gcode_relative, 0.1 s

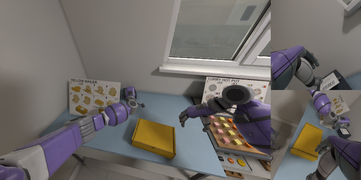R 442 -196 988, -10 -19 -98, 23 95 -21, 73, tips 15 3 124, 21 91 126, 4 91 125, -12 92 122. L 717 198 923, 72 27 -63, -59 -22 -77, 31, tips 15 -24 124, 23 -69 125, 6 -70 125, -10 -41 66. Base. Camera 138 21 1396, 78 19 -60, 24 -97 0

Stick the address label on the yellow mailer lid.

T1 G91 G1 X-0.2 Y0.5 Z-5.0 A-0.1 B0.2 C0.1 S73.4
T2 G91 G1 X-0.5 Y-0.2 Z-6.0 A0.0 B0.0 C0.0 S31.2
